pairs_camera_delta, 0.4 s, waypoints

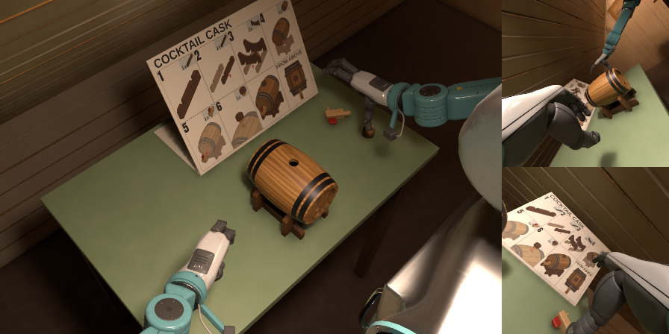R 222 -156 1139, -35 23 91, -58 -81 -2, 96, tips 15 -36 106, 21 129 107, 4 131 108. L -50 158 892, 15 14 98, -25 96 -10, 33, tips 15 -23 125, 21 -71 125, 4 -71 126. Base. Camera 1705, 1 -60 -80

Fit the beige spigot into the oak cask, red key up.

R: position x=+0 y=+0 z=+0 thumb thumb_x=+0 thumb_y=+0 thumb_z=+0 index index_x=+0 index_y=+1 index_z=-1 middle middle_x=+0 middle_y=+1 middle_z=+0 | L: position x=+0 y=+0 z=+1 grip=-1 thumb thumb_x=+0 thumb_y=+0 thumb_z=+0 index index_x=+0 index_y=+0 index_z=+0 middle middle_x=+0 middle_y=+0 middle_z=+0 | base forward=-59 left=-54 turn_left=+0.0
